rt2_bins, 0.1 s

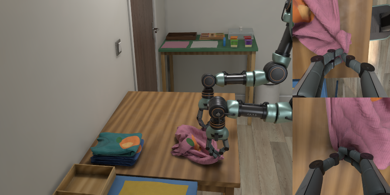R 489 -133 35, 4 21 -98, 99 11 6, 0, tips 0 -1 143, 12 2 143, -12 12 146. L 455 162 63, -2 -16 -99, -99 17 -1, 0, tips 0 8 146, 12 -4 147, -12 -5 146. Base. Camera 545 1395 861, 14 -91 -39, -99 -13 -7

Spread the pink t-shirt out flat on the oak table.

0 129 127 132 128 128 125 255 128 128 128 128 128 128 128 128 128 130 128 133 126 127 133 254 128 128 128 128 128 128 128 128 128 128 128 128
